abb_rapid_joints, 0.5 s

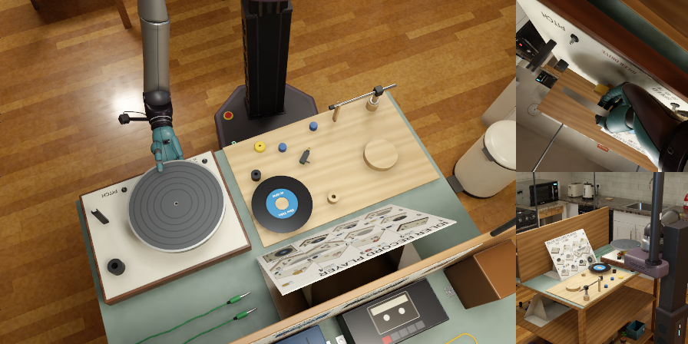R joints 70 89 16 71 102 62 17, 539 -422 156, 87 -1 48, 48 4 -87, 15, tips 15 42 123, 21 71 125, 4 73 125, -12 71 121, -28 66 109. Torso joints 908. Base. Camera 1055 -263 1161, -42 8 -91, 20 98 0
MoveAbsJ [70.2,89.5,15.6,71.4,101.9,62.1,17.0], vmax, fine, tool0;
g_MoveTo 15.0;
Set_thumb [15.4,41.9,123.4];
Set_index [21.0,70.7,125.2];
Set_middle [4.3,73.0,125.0];
Set_ring [-12.4,71.4,121.5];
Set_little [-27.7,65.9,109.4];
Set_torso [908.0];
Set_base [0.0,0.0,0.0];

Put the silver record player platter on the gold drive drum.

MoveAbsJ [70.1,92.4,16.0,68.5,101.5,63.7,17.4], vmax, fine, tool0;
g_MoveTo 0.0;
Set_thumb [18.4,64.2,113.2];
Set_index [20.6,53.1,121.0];
Set_middle [4.5,59.7,121.8];
Set_ring [-12.3,68.1,121.1];
Set_little [-27.8,65.0,109.3];
Set_base [0.0,-0.2,0.0];
